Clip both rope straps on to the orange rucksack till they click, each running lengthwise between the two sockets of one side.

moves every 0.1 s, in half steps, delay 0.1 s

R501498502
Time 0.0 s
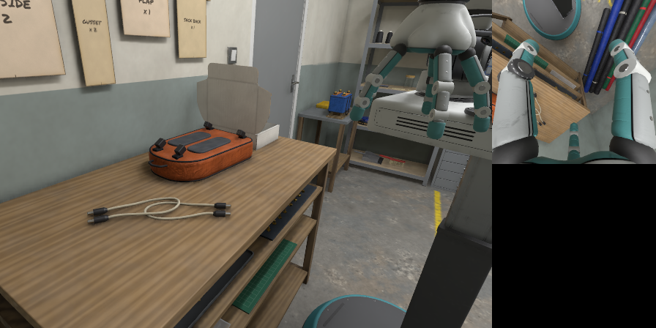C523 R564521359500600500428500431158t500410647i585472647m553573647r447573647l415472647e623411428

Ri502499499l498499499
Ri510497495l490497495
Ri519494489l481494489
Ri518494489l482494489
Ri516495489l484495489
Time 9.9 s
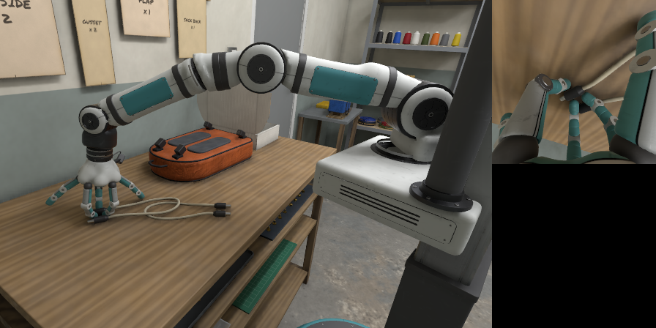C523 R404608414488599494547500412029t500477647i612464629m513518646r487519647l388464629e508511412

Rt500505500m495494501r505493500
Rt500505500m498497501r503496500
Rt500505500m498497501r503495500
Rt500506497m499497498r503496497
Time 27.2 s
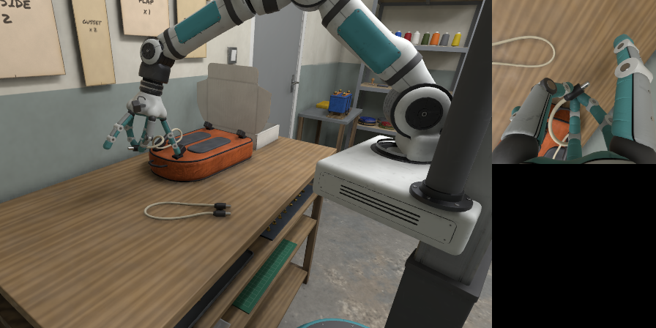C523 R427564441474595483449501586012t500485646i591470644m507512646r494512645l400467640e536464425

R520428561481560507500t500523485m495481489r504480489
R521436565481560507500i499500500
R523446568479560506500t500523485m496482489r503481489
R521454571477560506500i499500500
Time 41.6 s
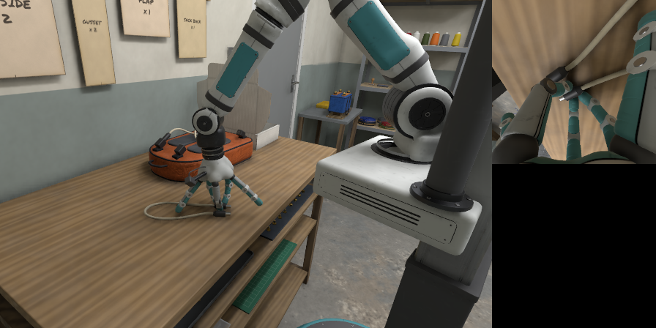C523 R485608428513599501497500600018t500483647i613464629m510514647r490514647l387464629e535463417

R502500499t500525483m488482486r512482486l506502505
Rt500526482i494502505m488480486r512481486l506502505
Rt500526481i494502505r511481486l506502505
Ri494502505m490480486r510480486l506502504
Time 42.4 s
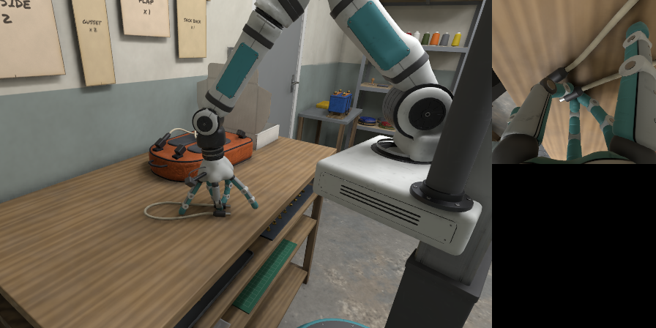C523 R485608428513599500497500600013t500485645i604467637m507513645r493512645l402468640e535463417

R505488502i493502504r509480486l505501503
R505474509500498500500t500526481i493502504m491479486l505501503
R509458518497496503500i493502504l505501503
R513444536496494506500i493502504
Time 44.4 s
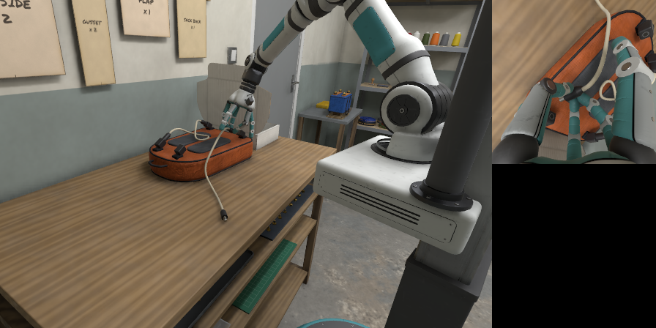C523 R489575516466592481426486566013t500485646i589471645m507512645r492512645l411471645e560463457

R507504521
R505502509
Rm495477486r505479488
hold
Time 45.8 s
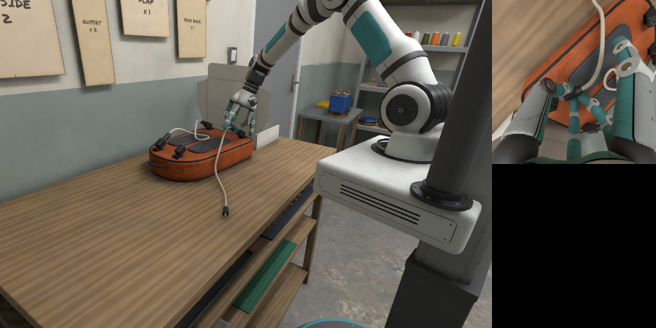C523 R490577521464591482425483564013t500485646i589471645m508512645r492512645l411471645e560465460

R512504510499500503500
R510504511
R510504509
R506504506
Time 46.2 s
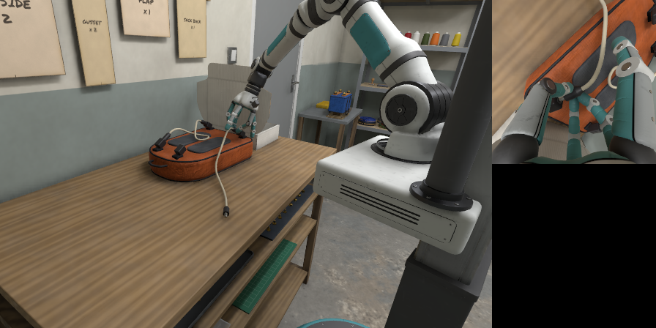C523 R492578523463591482425482564013t500485646i589471645m508512645r492512645l411471645e561467461

R506504504m497477487r502479489
hold
hold
R501500497
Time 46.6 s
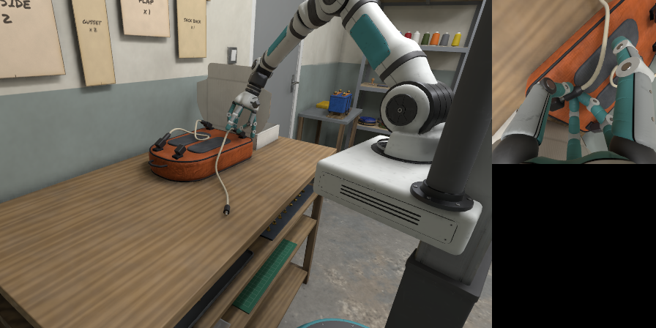C523 R492578524463591482425482564013t500484646i589471645m508511645r493511645l413471646e561467462

R498496494r501480489l498500499
R495494491
R495494491499498503500
R499496496497498503500
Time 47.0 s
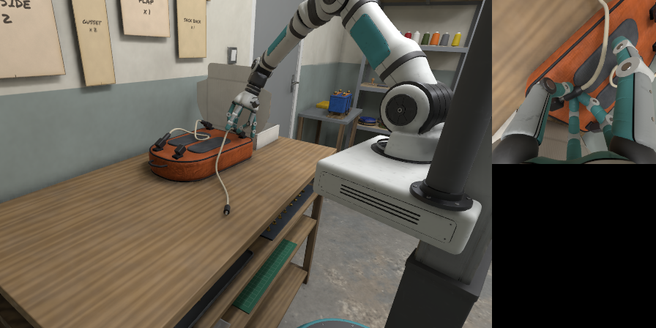C523 R491578523463591482425482564013t500484646i589471645m508511645r492511645l411471646e561466461

R503500503m498478487r500480489
R507504508
R507506508
R506508506
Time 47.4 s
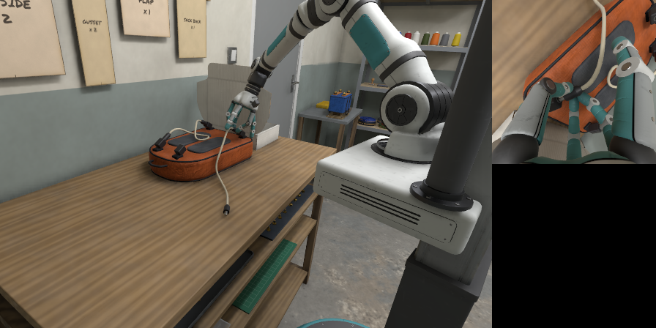C523 R492578524463591481425483564013t500484646i589471645m508511645r492511645l414470647e561467462

R506508504
R504508505
hold
hold
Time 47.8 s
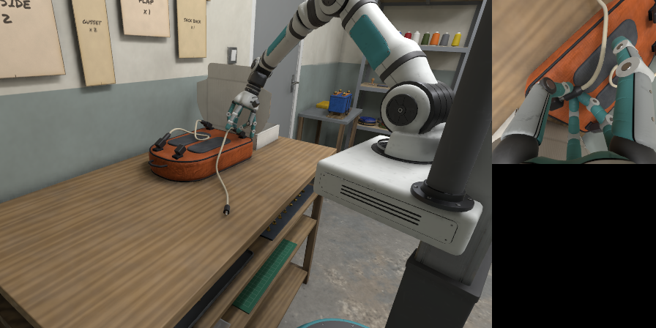C523 R492578524464591481425483564013t500484646i589471645m508511645r492511645l416471647e560468462

R503504501t501528479r499480490
R499502498
R496500495
R495498491
R498500494501500502500
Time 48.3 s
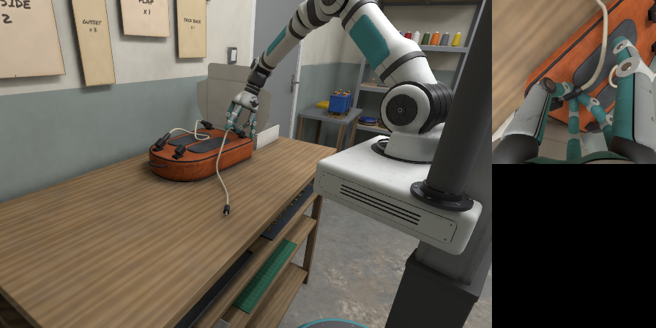C523 R491578523463591481425483564013t500484646i589471645m508511645r492511645l413470646e560467462

R502502499
R506504504
R509506507
R508508505
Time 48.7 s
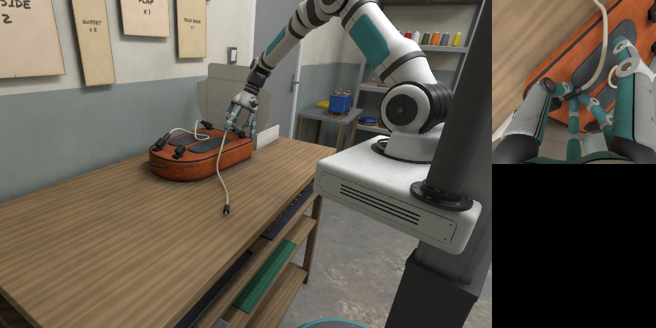C523 R491578523463591482425483564013t500484646i589471645m508511645r492511645l413470646e560467462

R506508506t501528479m499478487r498480490
R506508506
hold
hold
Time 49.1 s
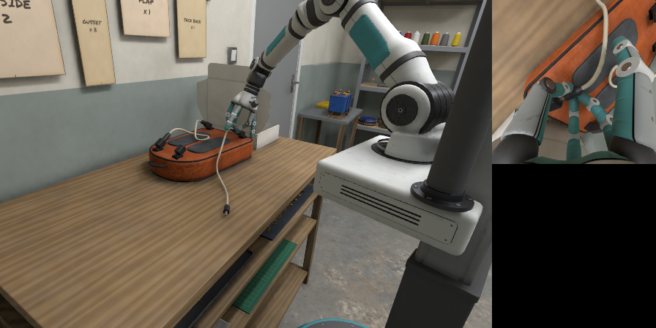C523 R491578524464591482425483564013t500484646i589471645m509511645r492511645l414470646e560467462

R505506502
R502502499t501529478r497480490
R501500496
R499498492
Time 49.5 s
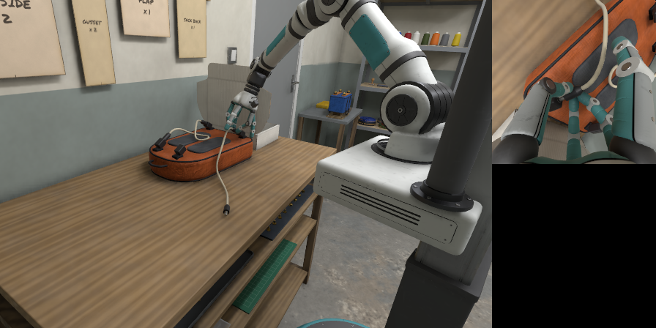C523 R491578523464591482425483564013t500484646i589471645m508511645r492511645l413470646e560467462

R500500494501500502500
R504502499
R508504504
R508506505
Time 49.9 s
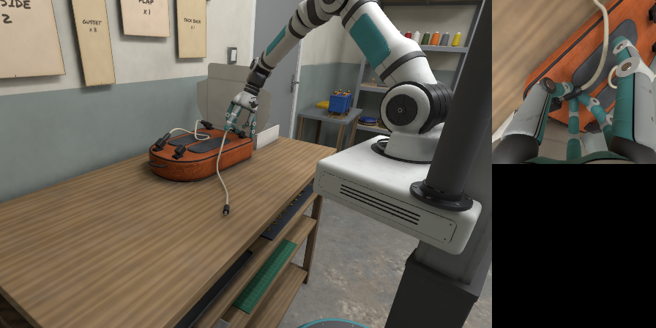C523 R491578523464591482425482564013t500484646i589471645m508511645r492511645l413471646e560467461

R506508506
R506508506
hold
hold
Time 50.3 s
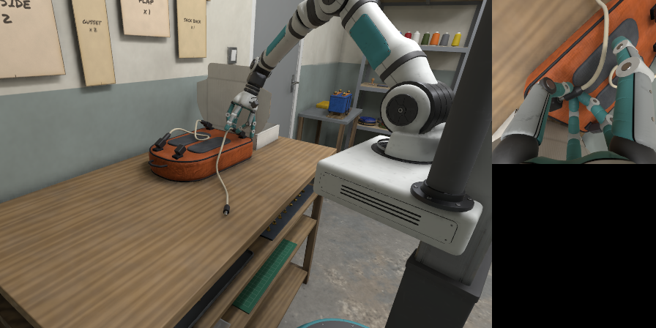C523 R491578523464592482425483564013t500484646i589471645m509511645r492511645l414471646e560467462

R505506502t501529478m500478488r496480491
R504502499
R502498495
R502494495
R505492496
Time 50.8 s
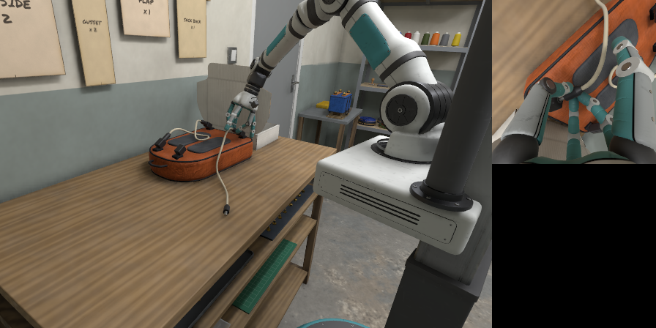C523 R491578523464591482425483564013t500484646i589471645m508511645r492511645l412471646e561466461

R507492502
R508498505
R507502508500500500500
R506502506
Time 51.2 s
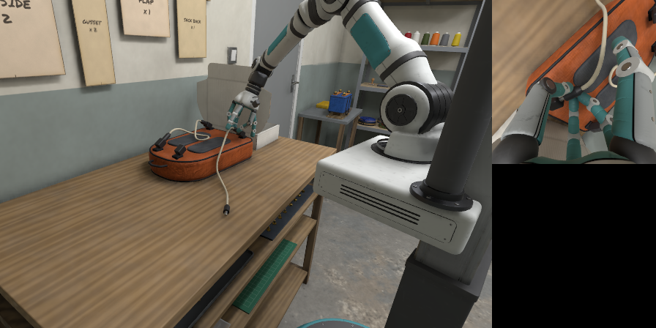C523 R492578524463591482425482564013t500484646i589471645m508511645r492511646l411471646e561466461

R506502506
hold
hold
hold
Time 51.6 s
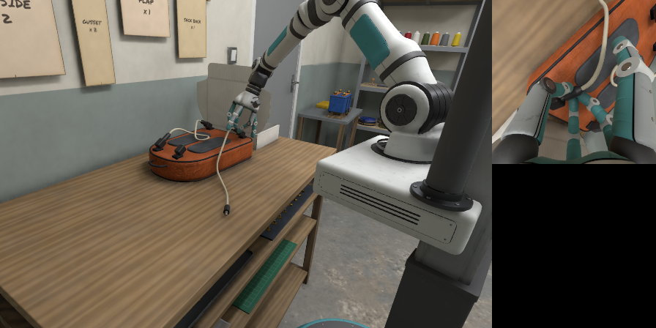C523 R493578524463591482425483564013t500484646i589471645m509511645r492511645l411471646e561467462

R505500502
R506502506t501529478m501478488r495480491
R510506509
R510508511
R511508513
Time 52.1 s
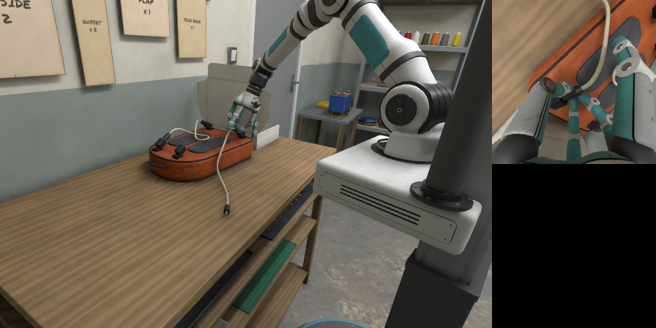C523 R493579525463591481425483564013t500484646i589471645m509511645r492511645l411471645e561468463

R514510514t501529478
R514512514t501529478
R511510513t501529478r494480491
Rt500527481m485482485r513482485
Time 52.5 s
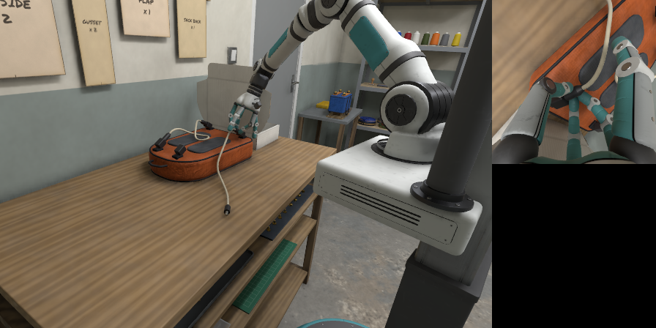C523 R494580526463591481425483564013t500484646i589471645m510511645r492511645l411471645e561469464

hold
R510508511
hold
R507506508
